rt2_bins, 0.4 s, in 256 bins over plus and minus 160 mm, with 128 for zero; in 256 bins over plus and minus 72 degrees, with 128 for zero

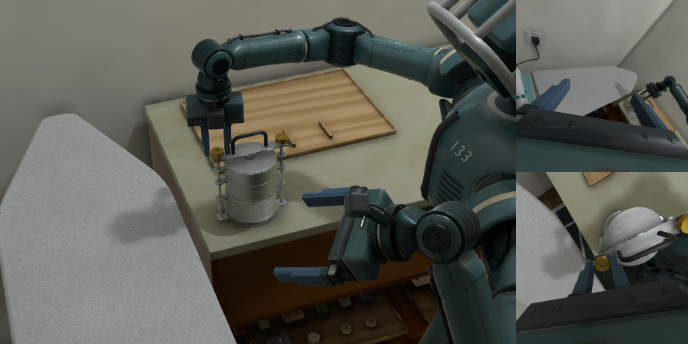R 550 -248 185, 0 0 -100, -98 -18 0, 30. L 362 312 450, 84 -36 -40, -27 -92 28, 110. Base. Camera 333 1161 1199, 8 -79 -60, -100 -8 -2

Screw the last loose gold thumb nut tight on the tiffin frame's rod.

0 128 128 128 128 128 215 186 128 128 128 128 128 128 0 128 128 128
